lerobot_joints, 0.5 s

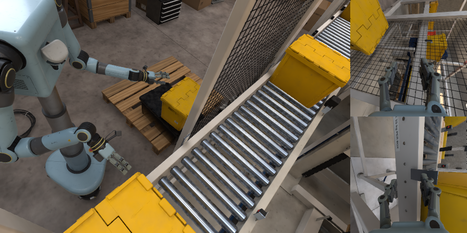R joints -13 17 128 -15 -72 137, 435 -381 1172, 69 -39 -60, 45 -41 79, 58. L joints 9 1 74 -61 -17 -28, 629 307 1080, 93 26 -25, 25 3 97, 56. Torso joints 734. Camera 489 -727 2077, 16 58 -80, 98 -1 19
{"right_j1.pos": -12.5, "right_j2.pos": 16.5, "right_j3.pos": 127.7, "right_j4.pos": -15.5, "right_j5.pos": -71.7, "right_j6.pos": 136.6, "right_grip.pos": 55, "left_j1.pos": 9.0, "left_j2.pos": 0.6, "left_j3.pos": 74.4, "left_j4.pos": -60.9, "left_j5.pos": -17.3, "left_j6.pos": -28.1, "left_grip.pos": 54, "t1.pos": 734.2}

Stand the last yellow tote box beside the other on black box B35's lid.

{"right_j1.pos": -9.1, "right_j2.pos": 14.4, "right_j3.pos": 132.9, "right_j4.pos": -36.9, "right_j5.pos": -79.3, "right_j6.pos": 140.0, "right_grip.pos": 55, "left_j1.pos": 7.9, "left_j2.pos": -0.5, "left_j3.pos": 80.5, "left_j4.pos": -29.2, "left_j5.pos": -23.6, "left_j6.pos": -60.9, "left_grip.pos": 54, "t1.pos": 734.2}
